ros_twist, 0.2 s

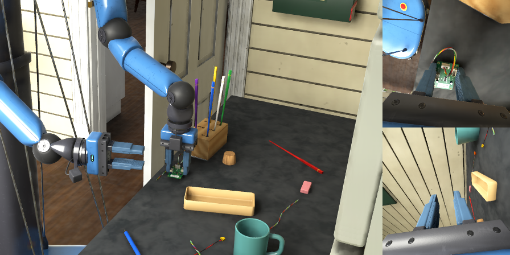R 442 -158 155, 94 33 0, 0 0 -100, 30. L 440 66 17, 0 0 -100, 98 19 0, 39. Base. Camera 1034 -1180 799, -37 82 -43, 90 43 5

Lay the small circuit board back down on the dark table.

right_twist: {linear: {x: 0.000, y: 0.000, z: 0.000}, angular: {x: 0.00, y: 0.00, z: 0.00}}
right_gripper: {position: 0.030}
left_twist: {linear: {x: 0.002, y: 0.000, z: -0.015}, angular: {x: 0.00, y: 0.00, z: 0.00}}
left_gripper: {position: 0.001}
cmd_vel: {linear: {x: 0.000, y: 0.000}, angular: {z: 0.00}}
